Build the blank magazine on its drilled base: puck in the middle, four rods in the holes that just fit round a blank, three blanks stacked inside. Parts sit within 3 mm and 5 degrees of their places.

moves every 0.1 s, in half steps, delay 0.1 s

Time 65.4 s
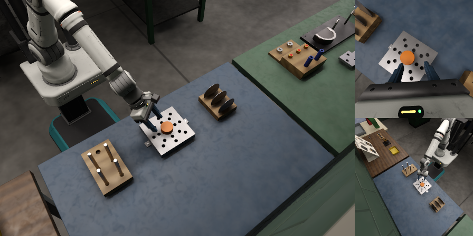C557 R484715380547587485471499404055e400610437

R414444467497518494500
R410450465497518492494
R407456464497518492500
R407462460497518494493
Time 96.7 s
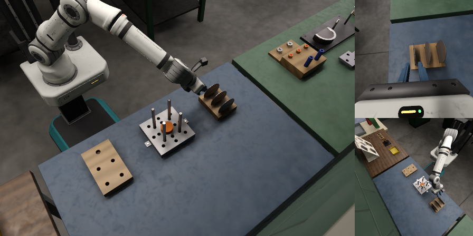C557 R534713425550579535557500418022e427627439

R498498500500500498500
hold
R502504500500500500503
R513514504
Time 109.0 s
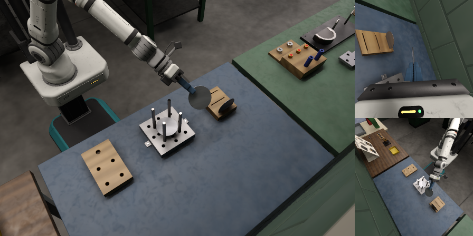C557 R516686396573552456516424437002e400606452

R431498474466518505500
R432506478465518507500
R433512484465518509500
R436518490468516513500
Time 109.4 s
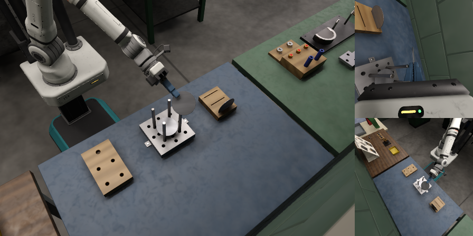C557 R501686391564542436513411456002e395604455

R440520493470514515500
R455520495476510514500
R469516499483508511500
R484508500491504505500
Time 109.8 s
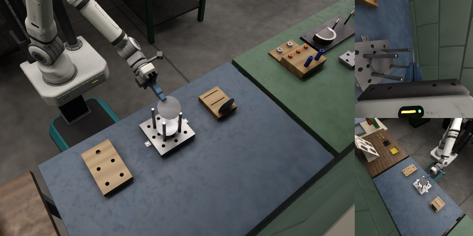C557 R492690390556535425519407470002e396604456

R494502501
hold
hold
R500504502
R500512502
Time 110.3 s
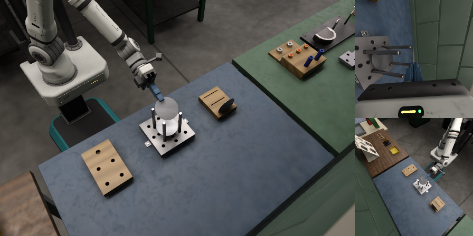C557 R491691390554534423520406472002e396605456

R500534502
R500558500496500499500
R500582500489500494500
R500596500484500488500
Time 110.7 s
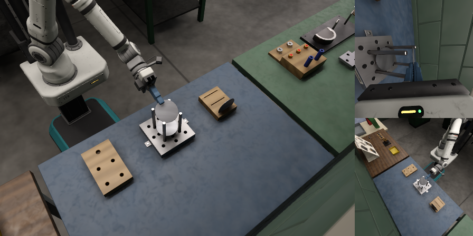C557 R490697390555533423520406473002e401607454

R500594502482500487500
R500582502484500488500
R498560502491500491500
R498540500495500497514
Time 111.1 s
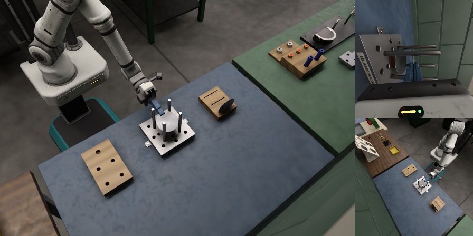C557 R491716391557520420512402484002e422619449

R498518500498500498507
R500506500500500500500
R500500500
hold
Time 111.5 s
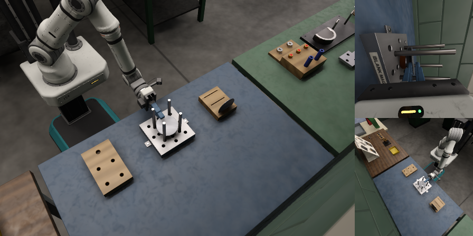C557 R491722391557517420510401486007e428624447

hold
R492500511
R485500522
R484498527502500500500
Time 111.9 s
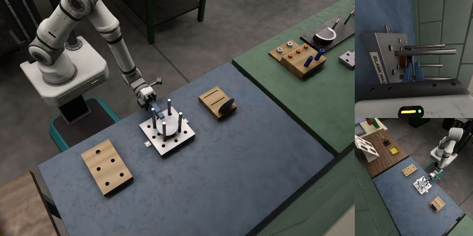C557 R490722391557517420510402486007e427624448

R488498528506498501503
R495498535517494504500
R505496544527490504505
R518492550535488503500
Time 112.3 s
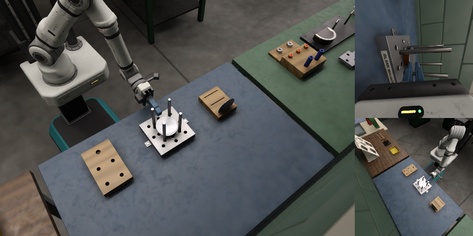C557 R488722398558522422511403481009e424621451

R532488550539488502500
R545486544539488502500
R552484537539488502503
R557484530541490502500
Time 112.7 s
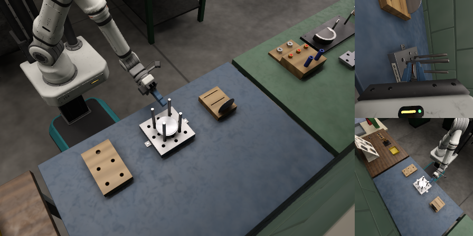C557 R495719409564544438516412454015e412612455

R560482523541490502500
R564484519541490502500
R565484516539490504503
R565484514539488506500
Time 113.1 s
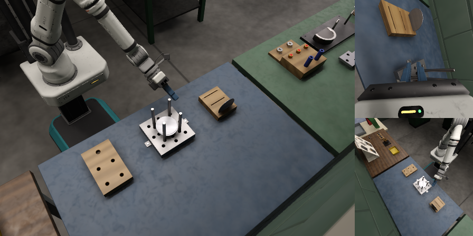C557 R506716413567559455520427435015e409610455

R566484510539488506500
R568486506538488508500
R569488502538486510504
R570488497536484511500
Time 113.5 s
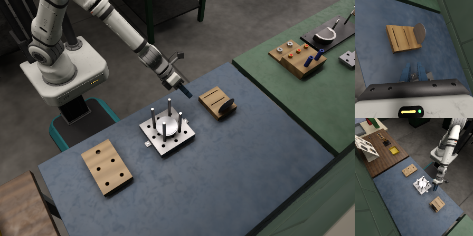C557 R522713415566573482530452418021e415614448

R572488493536484511500
R571494485536484511500
R568498480534482511500
R564500472532480511500
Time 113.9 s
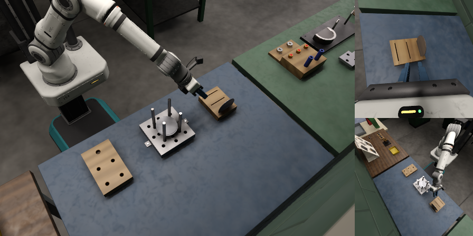C557 R535712413561579506541474413022e423622442

R562504466530478512500
R549506466526480508500
R536506470517486505500
R518500485508492501500
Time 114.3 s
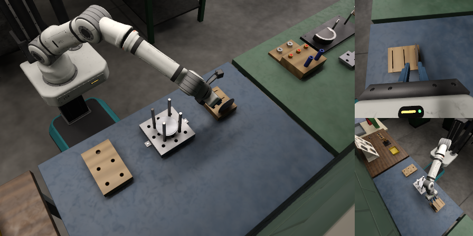C557 R548713406552580531555497417022e437641429

hold
hold
hold
R511516508500500500503
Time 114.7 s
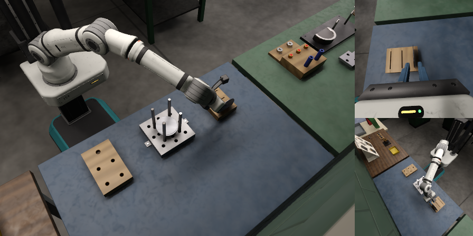C557 R550713404550579536558500419022e440648426

R523534517500500500491
R527542520
R523536517
R512520510
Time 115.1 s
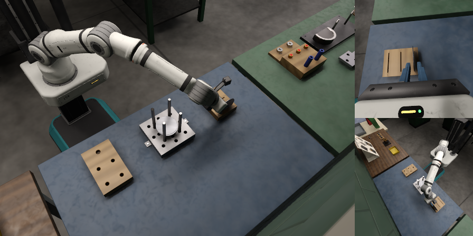C557 R554719407550579536558500419013e444653427

hold
hold
R500498500500500500488
hold
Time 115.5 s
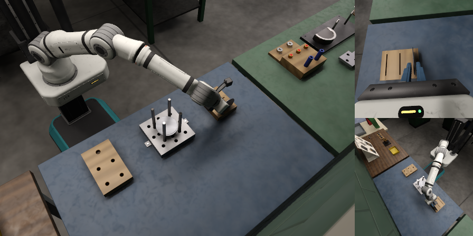C557 R555721408550579536558500418013e444654427

hold
hold
hold
hold
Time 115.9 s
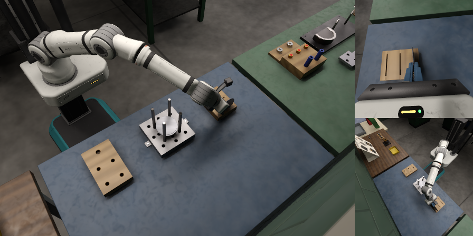C557 R555721409550579536558500419002e444654427

hold
hold
R500474498
R500446498497500496500
R495426493490506487500
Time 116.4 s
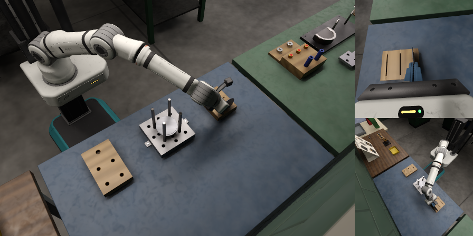C557 R555720408550579536558501418002e444654427

R486424488481512479500
R474428486474514476500
R461434484472516476500
R450444477472516478500
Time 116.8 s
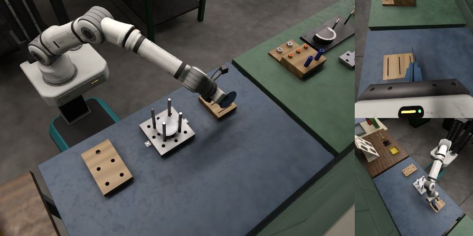C557 R553705406561575523551484416002e435638432

R444450476471518482500
R440458475469518484500
R438464475468518487500
R435470473468518489500
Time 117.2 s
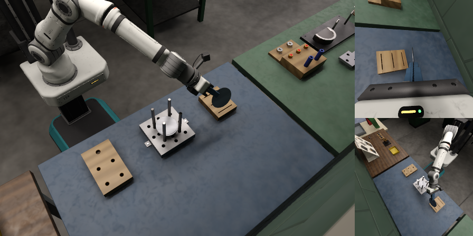C557 R540694401574567496535457417002e417617441

R436474475466518491500
R434478478467518493500
R434480478465518495500
R432484478465516497500
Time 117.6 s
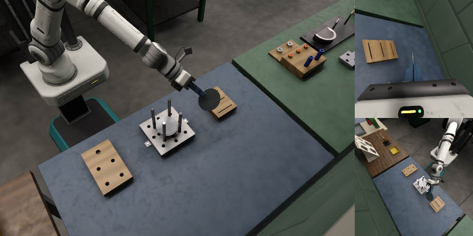C557 R528689396576560474523438425002e408611446

R430490480466516501500
R429496483466518503500
R429500487464518505500
R432504490465516507500
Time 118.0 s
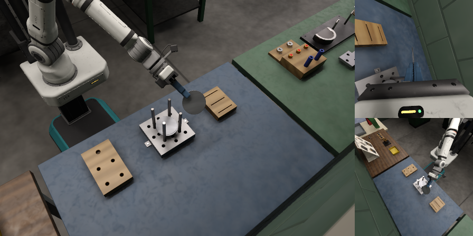C557 R513686392571550450514421441002e399606451

R434508492467516509500
R437514496468514513500
R441518499468514515500
R456518501476510512500
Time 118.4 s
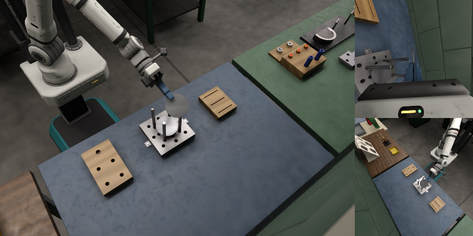C557 R498688390561540432515409460002e395604455

R470514501483506509500
R486508500491504505500
hold
hold
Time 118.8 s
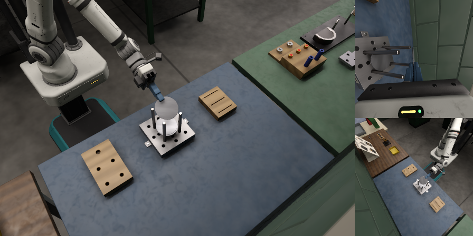C557 R491691390554534423520406472002e396604456

hold
R500504502
R502512502
R502534500
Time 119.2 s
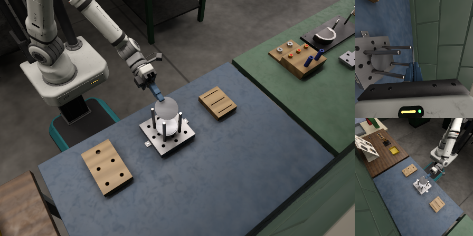C557 R491691391554534423520406472002e397605456

R500558500498500498500
R500580500489500494500
R500592502482500489500
R500592502482500487500
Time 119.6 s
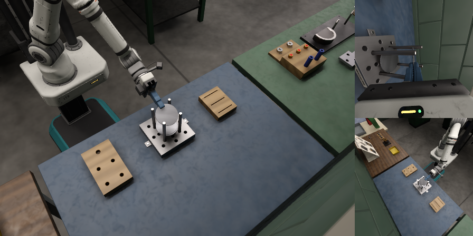C557 R491704390555529422517404477002e406609453

R500580502484500488500
R498558502491500491500
R498540500495500497514
R498518500498500500507
